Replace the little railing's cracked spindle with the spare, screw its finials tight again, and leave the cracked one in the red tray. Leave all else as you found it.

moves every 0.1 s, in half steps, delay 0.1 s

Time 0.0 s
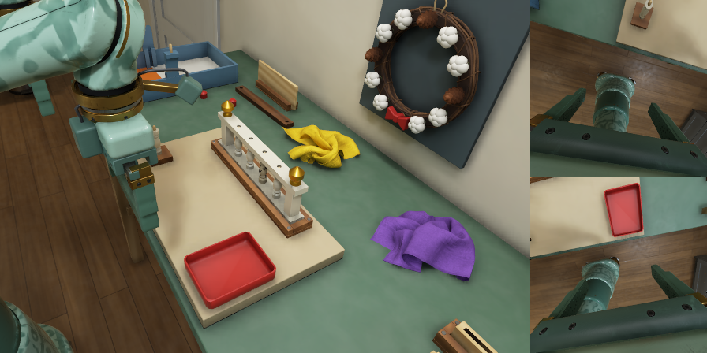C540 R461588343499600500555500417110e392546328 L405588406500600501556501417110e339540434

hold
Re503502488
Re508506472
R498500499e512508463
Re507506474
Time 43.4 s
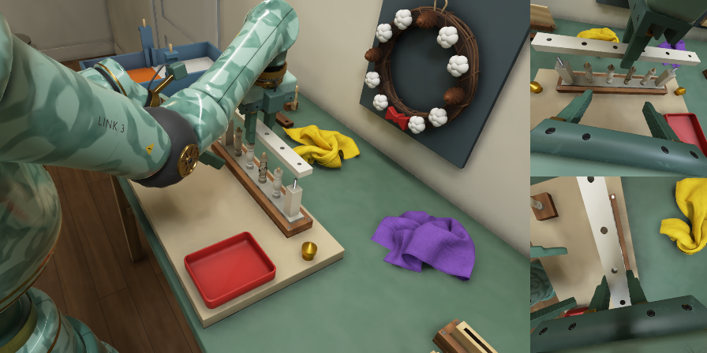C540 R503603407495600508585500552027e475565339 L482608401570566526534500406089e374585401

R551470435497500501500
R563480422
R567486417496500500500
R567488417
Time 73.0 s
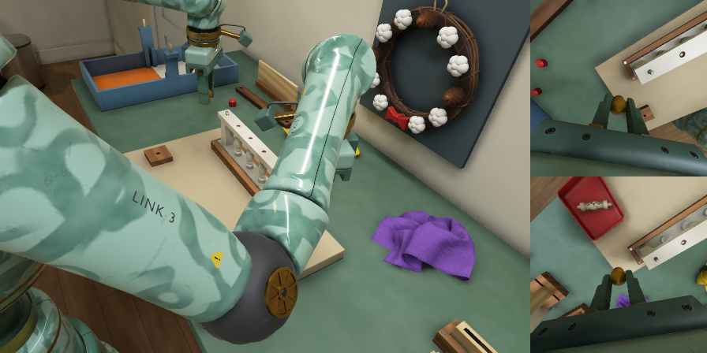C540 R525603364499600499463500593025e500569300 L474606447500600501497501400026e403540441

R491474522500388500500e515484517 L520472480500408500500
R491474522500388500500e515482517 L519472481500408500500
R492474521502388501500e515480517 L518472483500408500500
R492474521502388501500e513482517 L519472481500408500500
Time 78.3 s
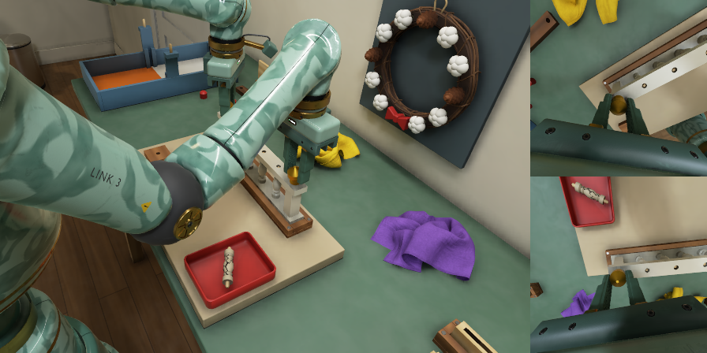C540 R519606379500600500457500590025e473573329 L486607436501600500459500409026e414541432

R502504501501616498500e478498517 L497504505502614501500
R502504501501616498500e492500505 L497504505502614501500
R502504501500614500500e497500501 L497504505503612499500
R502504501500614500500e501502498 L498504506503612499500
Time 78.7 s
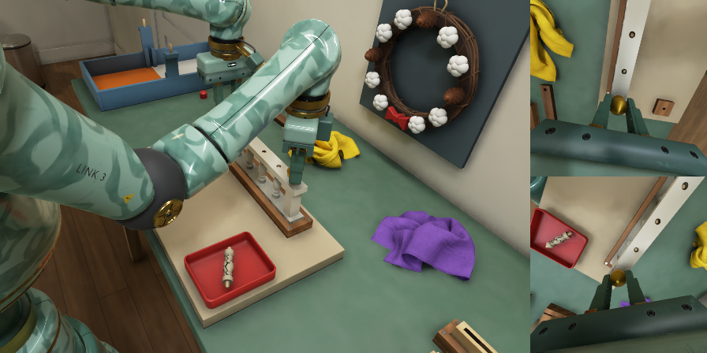C540 R519606379500600500530500596025e470573332 L486607436500600500408500460026e414540432

R502504501500614500500e499502497 L498504506503614499500
R503504499500614500500e496500500 L498504506501612498500
R503504499500616500500e499500497 L500504504501614498500
R503504499501616498500e498502499 L501504506501614498500
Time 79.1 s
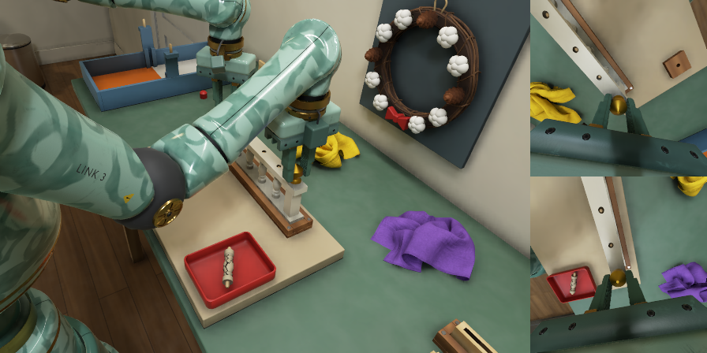C540 R519606379500600500591500541025e470573332 L485608436500600500409500541026e414541432

R503504499500614500500e494502501 L501504506501612498500
R503504499500614500500e501500498 L500504504501612498500
R503504499500616500500e503500495 L501504503501614498500
R501504498500608500500e499500497 L501504503503606499500
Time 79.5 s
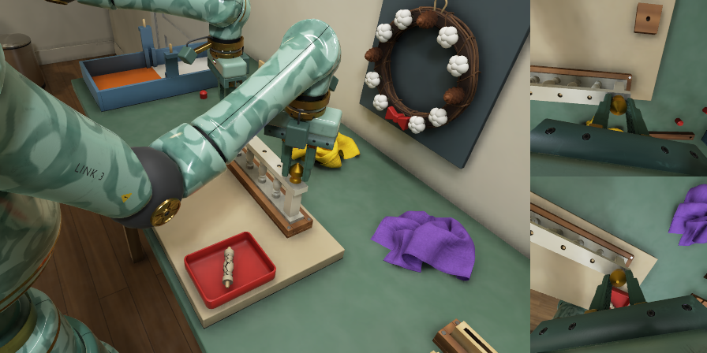C540 R519606380500600500586500449025e470573332 L485608436500600500480500598026e414542432

R501504498500576500500 L501504503503574499500
R503504499500538500510 L502504501503538499510
hold
R503504499499504502500 L502502501500504500500
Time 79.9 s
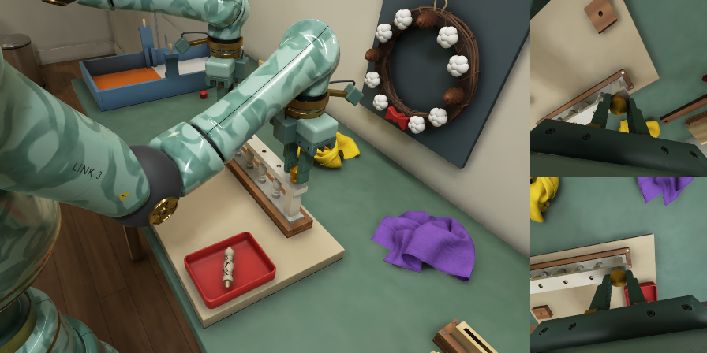C540 R519606380501600500555500416025e469573332 L485608436501600500525500597036e414543432

R500500500
R498498499500492500500 L498498499500492500500
R498498499501450498500e514506485 L498498499500450500500
R500498500500406500500 L500498500500406500500
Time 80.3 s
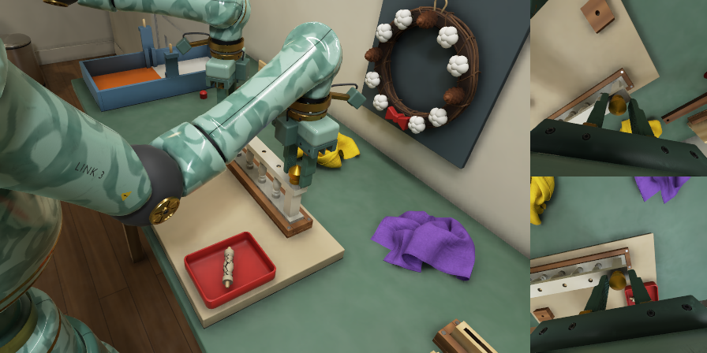C540 R519607380500600500559500419035e470573331 L485608436500600500520500598036e414543432

R501498498500386500500e538508470 L500500500500386500500
R498498499500380500500 L500500500500380500500
R498500499500380500500 L498498499500380500500
R498498499500380500500e544496468 L498498499500380500500
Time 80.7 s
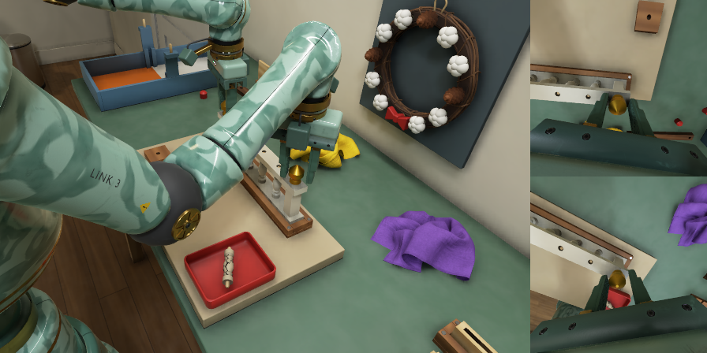C540 R519607380500600500600500491035e478574325 L486608436501600501440500580036e414543432

R498498499498382499500 L498500499499380502500
R501500498500382500500 L501498498499382502500
R500500500499382502500e542490475 L501498498500382500500e501492506
R498498499499380502500 L500498500500380500500
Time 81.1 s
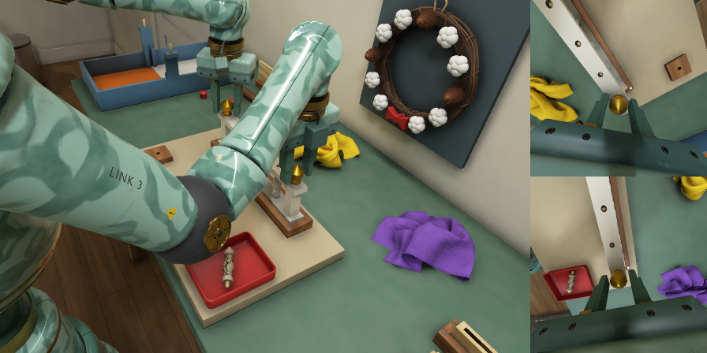C540 R519607380500600500570500572035e487573319 L486608436500600500400500504036e414541432

R498498499500380500500 L497500501500380500500
R500498500500382500500 L498498499498380499500
R500498500500382500500e518492490 L498498499498380499500
R498500499499382502500e505498496 L500498500499380502500
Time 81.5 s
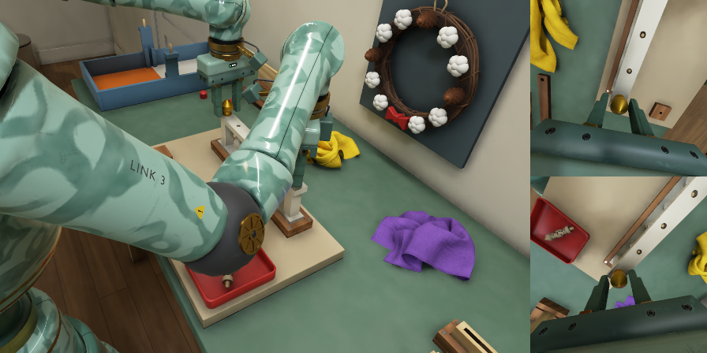C540 R519606380501600500499500600035e493571315 L486608436501600500427501432036e414541433

R498500499499382502500e498500499 L499500502499382502500
R500498500500382500500e501500498 L498500499500382500500
R500498500500382500500e502500497 L498498499500380500500
R500498500500382500500e501500498 L498498499498382499500
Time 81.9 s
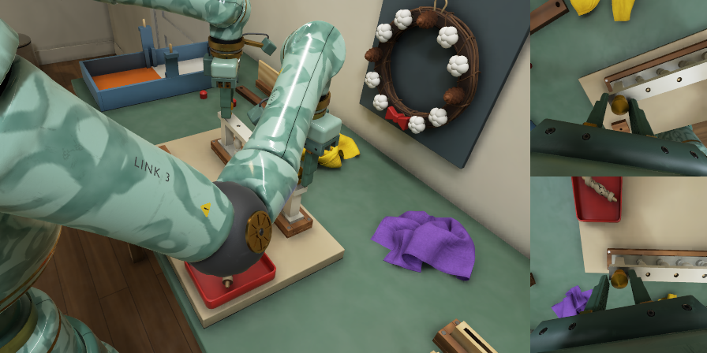C540 R519607380500600500415501552035e494570315 L485608436500600501519500402036e414539433

R500498500500380500500e500500500 L500498500498382499500
R498498499499382502500e500500500 L500500500499382502500
R498498499499380502500e500500500 L500498500499380502500
R500498500500380500500e500500500 L498498499500380500500
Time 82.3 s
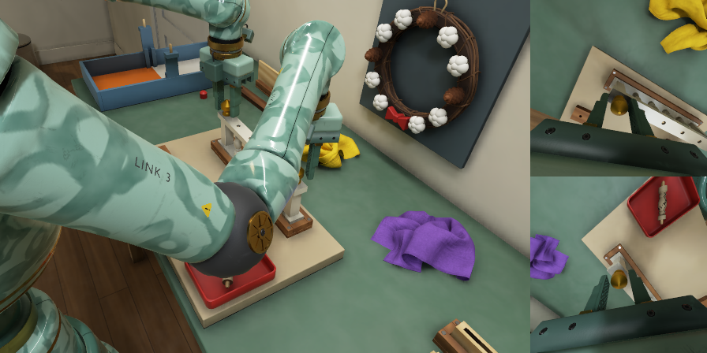C540 R519606380500600500406500466035e494570315 L486608436500600500588500453036e415538434

R500498500500382500500e501498498 L498498499500382500500
R498500499500390500479 L498498499500390500479
R498500499500430500500 L500498500500430500500
R501500498500476500500 L500500500500476500500
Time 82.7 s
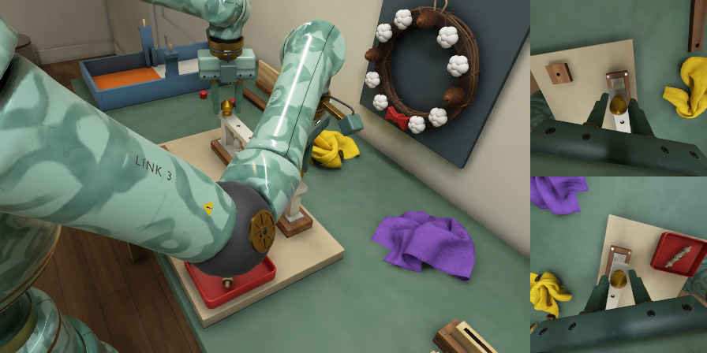C540 R519606380500600500461500408025e496569313 L485608436500600500594500533026e415537434

hold
R498498499500508500500 L500500500500508500500
R498498499500548500500 L500500500501550498500
R500498500500594500500 L500500500501594498500
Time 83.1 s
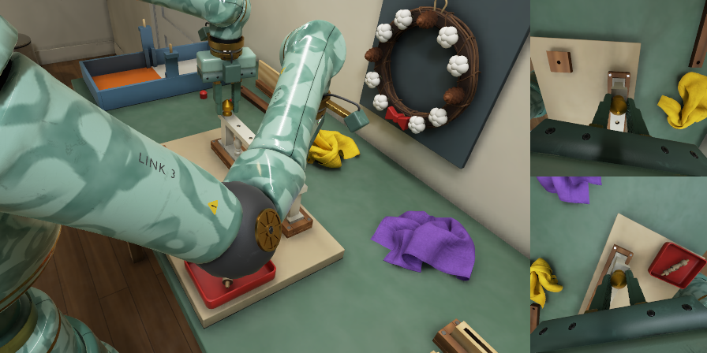C540 R519606380500600500462500407025e496569314 L485608436500600500594500535026e415537434

R500498500500616500500 L498500499500616500500
R500500500500618500500 L498500499500618500500e500502500
R500500500502620501500 L498500499500620500500
R500500500503618499500 L498500499500620500500
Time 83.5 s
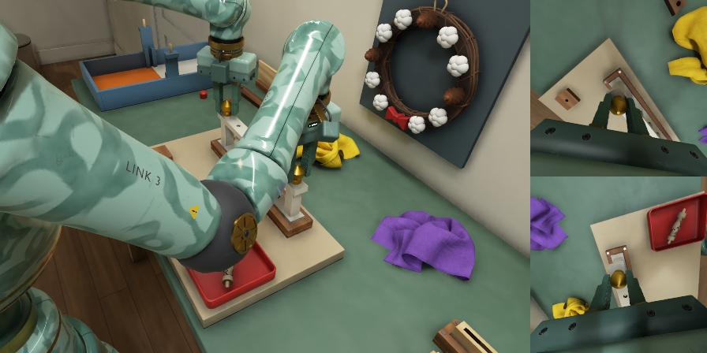C540 R519606380500600500404500471025e487573319 L486608436500600500586500449026e415538433

R500500500501618498500 L497500501501618498500
R500498500501620498500 L497500501501618498500
R502498501501620498500 L497500501500620500500
R503498499500618500500 L496500502500620500500
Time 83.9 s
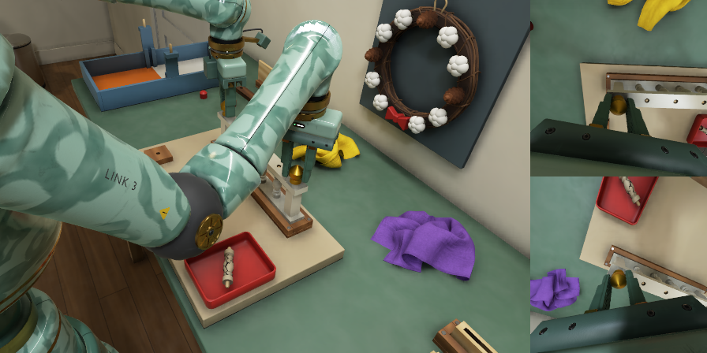C540 R519606380500600500418500557025e477574325 L486608436501600500514500401026e414540433

R503498499501618498500e462496530 L496500502500618500500
R503498499501618498500 L495500504502618501500
R503500499501620498500e474494522 L495500504502620501500e499500502
R503500499501618498500e489496510 L497500505503620499500
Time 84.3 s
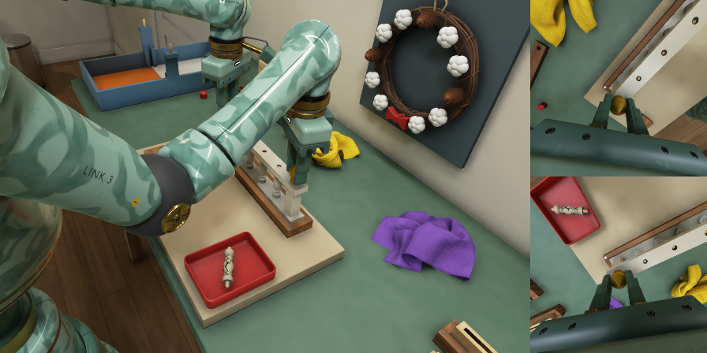C540 R519606380500600500493500600025e470573332 L486608436501600500431500427026e414541432

R504498498500618500500e500500500 L497500505503620499500
R504498498500620500500e504502498 L498500506503618499500
R504498498500620500500e501500498 L498500506503618499500
R502498497501618498500e501500498 L498500506501620498500
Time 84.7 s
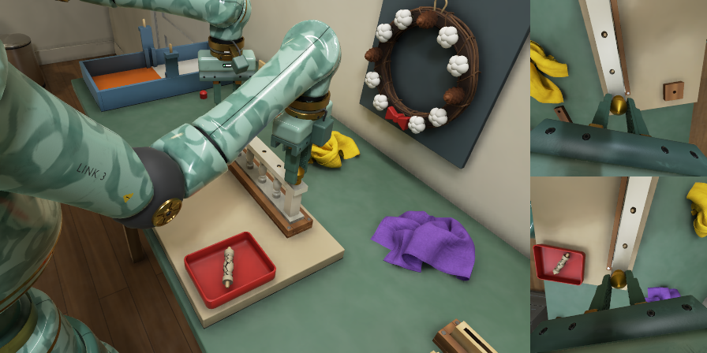C540 R519607380499600500573501568025e470573332 L486608436500600500400500508026e414541432

R502498497501618498500e503502495 L497500505501620498500
R504500498500620500500e501500498 L500502504501618498500
R504500498500620500500e500500500 L500502504501618498500
R502500497500618500500e502502497 L500502504501618498500
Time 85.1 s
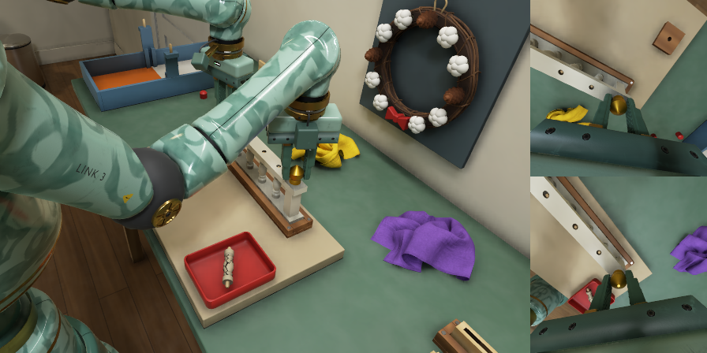C540 R519607380499600500599501486025e469573332 L485608436499600500443500582026e414542432

R502500497500620500500e502502497 L501502503501620498500
R502500497500612500500e501500498 L501502503501612498500
R502500497500568500500 L502502501501570498500
R501500498500524500500
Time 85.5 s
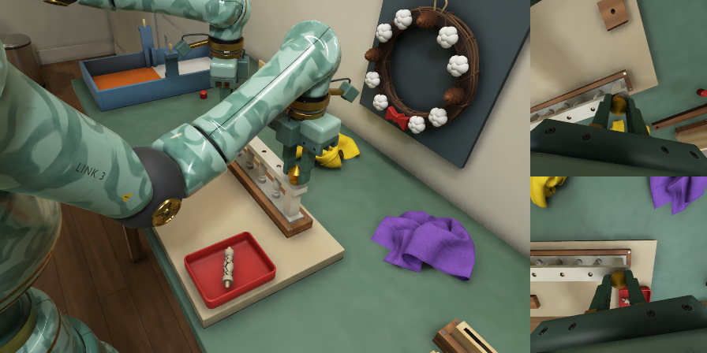C540 R519607380500600500557500418025e469573332 L485608436500600500523500597026e414543431

L500502500501504498500
hold
hold
L500500500500500500500
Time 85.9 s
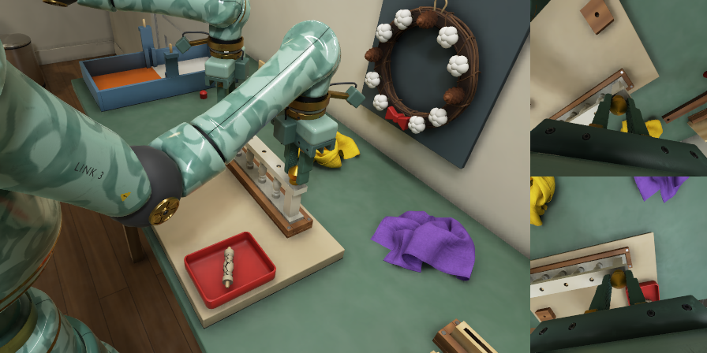C540 R519607380500600500552500415025e469573332 L485608436500600500528500596026e414543432

hold
hold
hold
L500500500500500500500
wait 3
R501500498500498500510 L500500500500500500510
hold
hold
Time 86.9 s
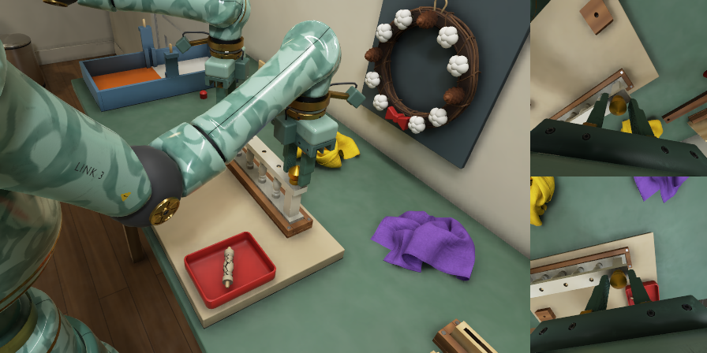C540 R519607379500600500553500415035e469573332 L485608436500600500528500596036e414543432

R500498500500468500500 L499498497500466500500
R500498500500420500500 L499500497500418500500
R500498500500390500500e533508471 L500500500500390500500
R498498499500380500500 L500500500500382500500
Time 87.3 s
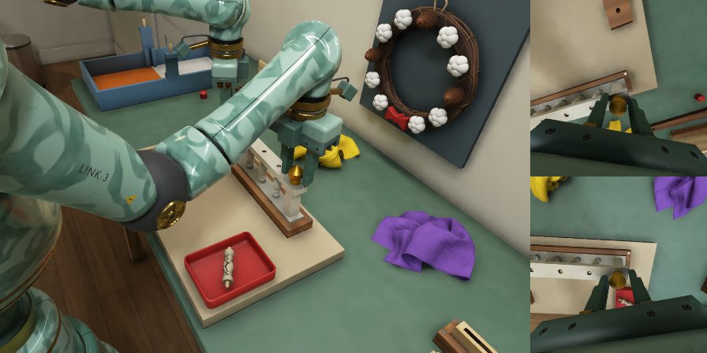C540 R519607380500600500587500450035e473574329 L485608436500600500479500598036e414543432

R499500497500380500500e543504466 L500498500500380500500
R498500499500380500500 L500498500500380500500
R498498499500380500500 L500498500500380500500
R500498500500380500500e544492471 L499500497500380500500
